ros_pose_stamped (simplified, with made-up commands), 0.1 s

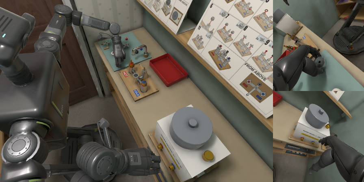R 362 -293 237, 0 0 -100, 100 0 0, 96, tips 15 -12 123, 21 106 124, 4 106 125, -13 107 122, -28 104 102. L 340 405 31, 0 0 -100, -5 100 0, 37, tips 15 -19 125, 24 -72 126, 6 -71 125, -10 -40 59, -21 -40 53. Base. Camera 347 -406 834, 8 56 -82, 99 -17 -2
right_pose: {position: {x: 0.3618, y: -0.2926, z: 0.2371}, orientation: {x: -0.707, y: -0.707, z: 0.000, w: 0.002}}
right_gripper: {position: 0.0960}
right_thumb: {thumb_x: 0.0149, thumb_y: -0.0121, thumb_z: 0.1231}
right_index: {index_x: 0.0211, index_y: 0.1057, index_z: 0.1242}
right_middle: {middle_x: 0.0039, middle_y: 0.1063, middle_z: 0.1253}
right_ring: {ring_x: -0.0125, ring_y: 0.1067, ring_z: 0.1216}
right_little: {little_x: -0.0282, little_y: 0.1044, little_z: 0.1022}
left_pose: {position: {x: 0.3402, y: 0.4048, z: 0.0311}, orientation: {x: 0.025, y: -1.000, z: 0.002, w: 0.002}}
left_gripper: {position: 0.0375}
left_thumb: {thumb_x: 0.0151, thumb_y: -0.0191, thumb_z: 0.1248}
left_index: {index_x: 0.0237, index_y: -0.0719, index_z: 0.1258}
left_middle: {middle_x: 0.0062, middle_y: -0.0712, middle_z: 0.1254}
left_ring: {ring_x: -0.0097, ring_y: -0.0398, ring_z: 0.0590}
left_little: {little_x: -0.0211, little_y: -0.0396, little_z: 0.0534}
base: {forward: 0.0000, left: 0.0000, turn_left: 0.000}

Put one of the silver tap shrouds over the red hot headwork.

right_pose: {position: {x: 0.3618, y: -0.2924, z: 0.2372}, orientation: {x: -0.707, y: -0.707, z: 0.000, w: 0.002}}
right_thumb: {thumb_x: 0.0149, thumb_y: -0.0120, thumb_z: 0.1231}
left_pose: {position: {x: 0.3405, y: 0.4050, z: 0.0376}, orientation: {x: 0.025, y: -1.000, z: 0.002, w: 0.002}}
left_gripper: {position: 0.0227}
left_thumb: {thumb_x: 0.0161, thumb_y: -0.0311, thumb_z: 0.1227}
left_index: {index_x: 0.0230, index_y: -0.0659, index_z: 0.1248}
left_middle: {middle_x: 0.0062, middle_y: -0.0674, middle_z: 0.1243}
left_ring: {ring_x: -0.0097, ring_y: -0.0408, ring_z: 0.0571}
left_little: {little_x: -0.0207, little_y: -0.0397, little_z: 0.0527}
